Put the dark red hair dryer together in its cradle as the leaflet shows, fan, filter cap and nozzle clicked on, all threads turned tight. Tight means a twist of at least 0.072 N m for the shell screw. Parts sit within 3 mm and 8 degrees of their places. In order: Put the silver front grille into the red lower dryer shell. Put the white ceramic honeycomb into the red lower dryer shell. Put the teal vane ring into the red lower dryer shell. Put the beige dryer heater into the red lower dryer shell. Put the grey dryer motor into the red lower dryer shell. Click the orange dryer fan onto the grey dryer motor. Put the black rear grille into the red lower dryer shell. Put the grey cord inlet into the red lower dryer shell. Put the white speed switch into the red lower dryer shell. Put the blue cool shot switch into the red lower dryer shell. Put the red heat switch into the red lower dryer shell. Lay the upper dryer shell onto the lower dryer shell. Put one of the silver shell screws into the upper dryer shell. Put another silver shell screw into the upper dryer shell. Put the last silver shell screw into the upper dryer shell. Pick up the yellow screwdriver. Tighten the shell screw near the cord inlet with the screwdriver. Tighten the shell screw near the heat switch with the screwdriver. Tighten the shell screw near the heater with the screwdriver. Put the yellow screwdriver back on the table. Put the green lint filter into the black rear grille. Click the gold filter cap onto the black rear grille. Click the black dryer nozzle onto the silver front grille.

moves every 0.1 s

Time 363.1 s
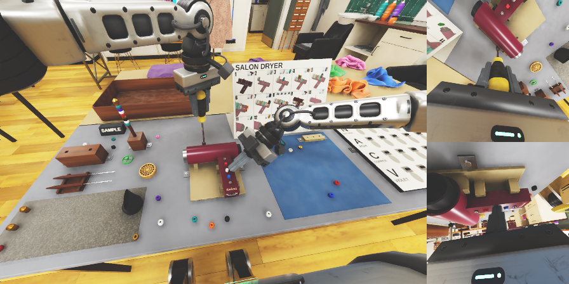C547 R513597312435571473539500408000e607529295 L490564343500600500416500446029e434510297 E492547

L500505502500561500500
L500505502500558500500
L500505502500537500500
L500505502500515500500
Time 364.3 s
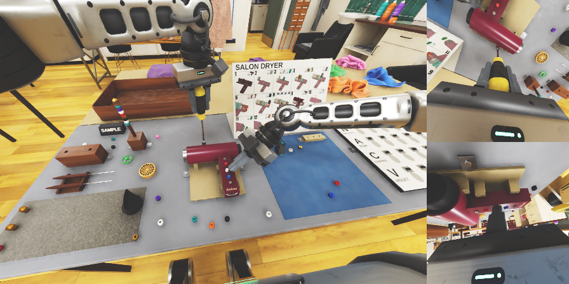C547 R513597312435571473539500408000e607529295 L490562343500600500416500446029e434509297 E492547

L499500498500439500500
L500500498500439500500
L500500499500439500500e501490497
L500500499500439500500
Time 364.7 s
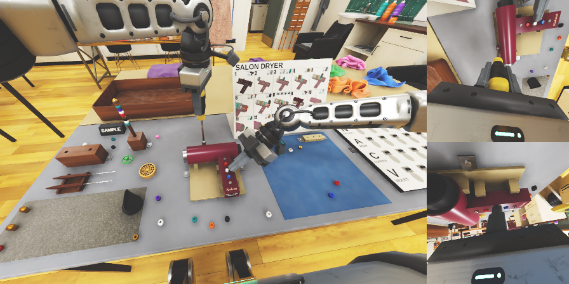C547 R513597312435571473539500408000e607529295 L489563342500600500489500401029e434506296 E492547

L501500498500439500500
L502500498500439500500
L502500499500440500500
L502500500500440500500e505490496
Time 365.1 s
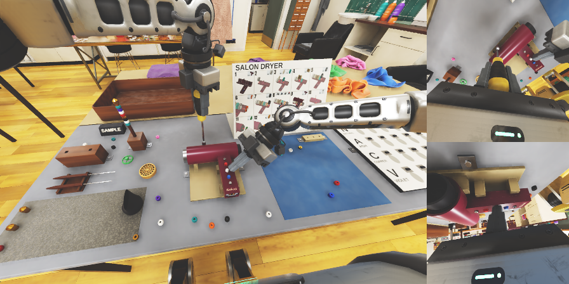C547 R513597312435571473539500408000e607529295 L490563341500600500570500429029e435503295 E492547

L502500500500439500500
L502500501500439500500
L501500501500439500500
L501500501500439500500
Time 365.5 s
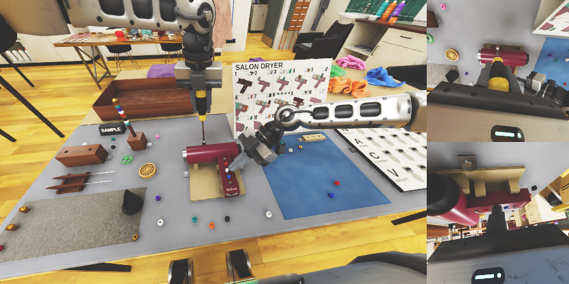C547 R513597312435571473539500408000e607529295 L491562341500600500599500510029e438499293 E492547

L501500501500439500500e508488495
L501500502500439500500
L501499503501439500500
L501500503500439500500
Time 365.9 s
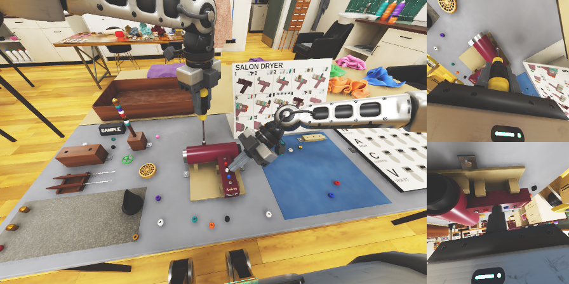C547 R513597312435571473539500408000e607529295 L491562342500600500554500584029e441494292 E492547

L500501502500439500500
L499503502500444500500
L499507501500464500500
L500510501500490500500
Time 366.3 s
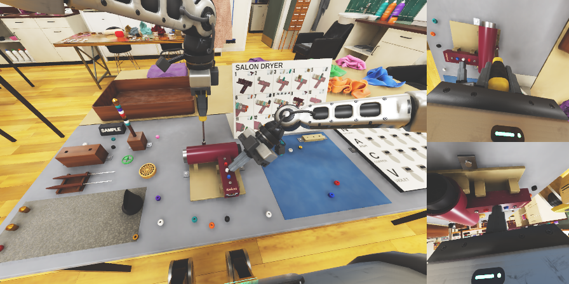C547 R513597312435571473539500408000e607529295 L491564343500600500492500600029e444492290 E492547

L500508499500523500500
L500506499500548500500
L500505499500559500500
L499505498500561500500
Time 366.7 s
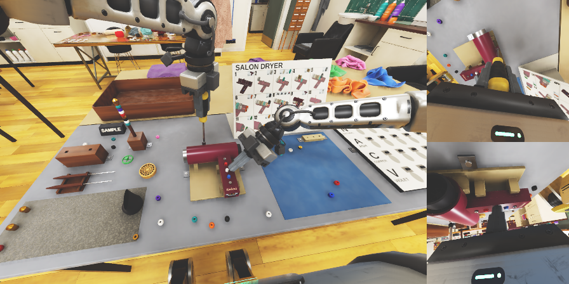C547 R513597312435571473539500408000e607529295 L492564342500600500555500583029e442495292 E492547

L499505498500562500500
L498505499499562500500e492510504
L498505499499562500500e493510504
L498505499500562500500e492510504
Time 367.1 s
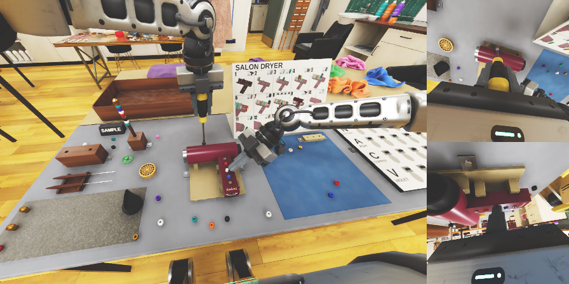C547 R513597312435571473539500408000e607529295 L491564341500600500600500510029e438498293 E492547

L498505499500562500500e492511504
L497505500499561500500e493511504
L497505501499561500500
L497505501499562500500
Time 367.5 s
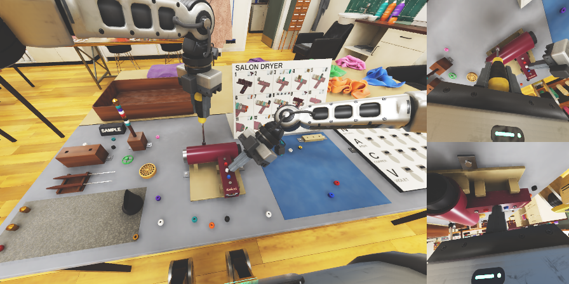C547 R513597312435571473539500408000e607529295 L490565341500600500571500429029e436502295 E492547

L497505501500562500500
L497505502500562500500
L498505502500562501500
L498505503500562501500
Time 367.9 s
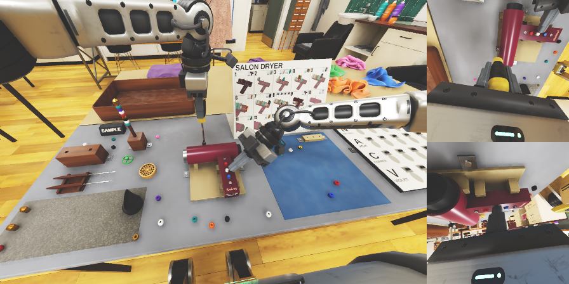C547 R513597312435571473539500408000e607529295 L490565342500600501489501401029e434506296 E492547

L498505503499561500500
L499505503499561500500e500508502
L500505503500562501500e501506501
L500505502500562501500e501507502
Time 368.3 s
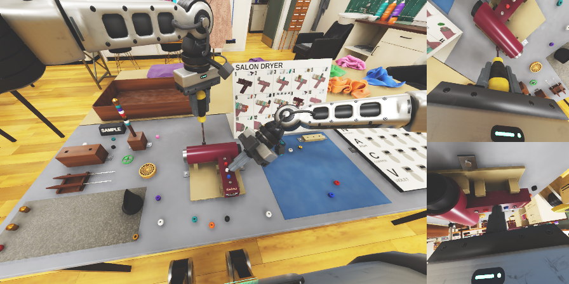C547 R513597312435571473539500408000e607529295 L490564343500600500416500446029e434509297 E492547

L500505502500561500500e499508502
L500505502500557500500
L500505502500537500500
L500505502500515501500
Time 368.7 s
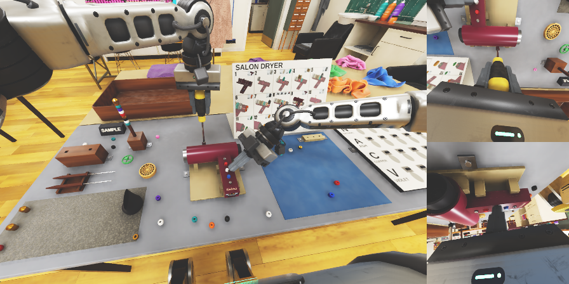C547 R513597312435571473539500408000e607529295 L490565343500600500400500507029e434511297 E492547

hold
L499505501500501500500
hold
L499504501
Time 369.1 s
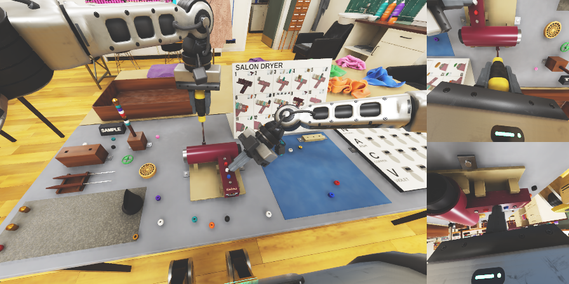C547 R513597312435571473539500408000e607529295 L490565343500600500400500508029e434511298 E492547

L499498501500502501500
L499493501500499501500
L499492500500478500500
L499496499500454500500
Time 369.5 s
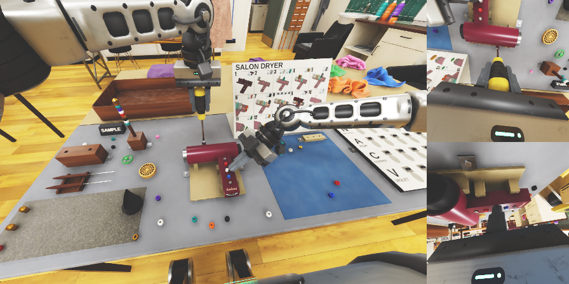C547 R513597312435571473539500408000e607529295 L490562343500600500401500487029e435510297 E492547

L498500499500442500500
L498500499500440500500
L499500498500439500500e499491497
L500500498500439500500
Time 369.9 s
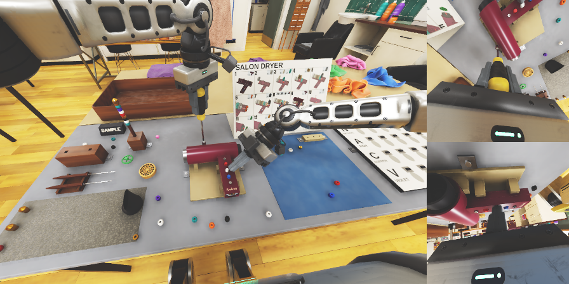C547 R513597312435571473539500408000e607529295 L489563342500600500447500415029e434507296 E492547

L500500498500439500500
L500500498500439500500
L501500499500439500500
L502500499500442500500e504490497
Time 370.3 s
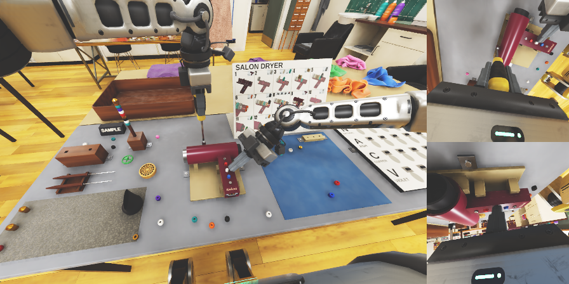C547 R513597312435571473539500408000e607529295 L490562341500600499533500405029e434505295 E492547

L501500499500456500500
L501500500501471500500
L500500500500478500500
L501500500500480500500
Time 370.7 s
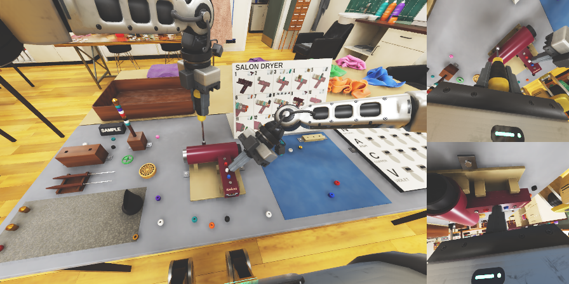C547 R513597312435571473539500408000e607529295 L490562341500600500570500429029e435502294 E492547

L500500500500480500500
L501500500500477500500
L501500501500463500500
L502500501500452500500
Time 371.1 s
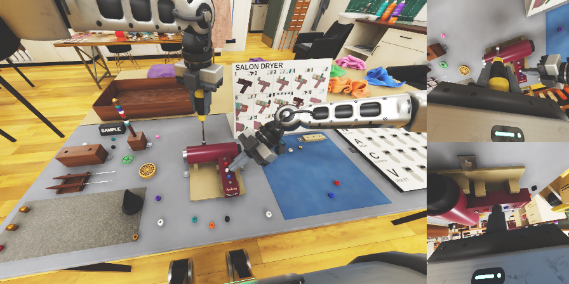C547 R513597312435571473539500408000e607529295 L491563341500600500594500467029e436500294 E492547

L501500500500458500500
L501500500500471500500
L500500501500478500500
L500500501500480500500
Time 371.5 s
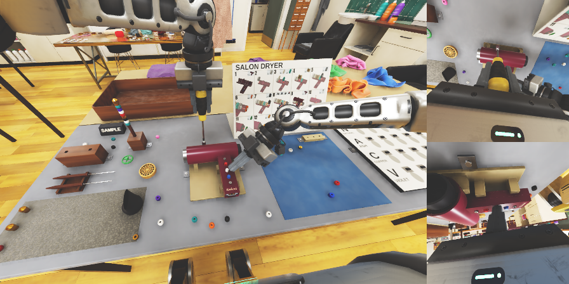C547 R513597312435571473539500408000e607529295 L491562341500600500599500510029e438499293 E492547

L500500501500480500500e504494498
L501500500500477500500
L501500501500464500500
L501500502500449500500
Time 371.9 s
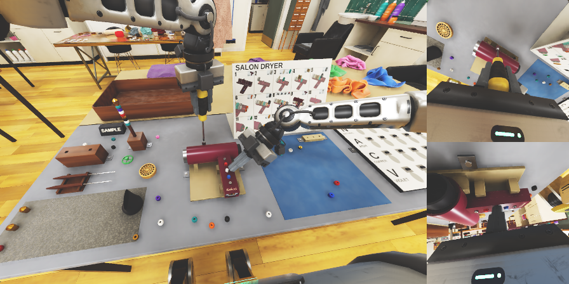C547 R513597312435571473539500408000e607529295 L491563342500600500585500553029e439496293 E492547

L501500503500441500500
L500500503500439500500
L499501502500439500500
L499503502500444500500e510491495
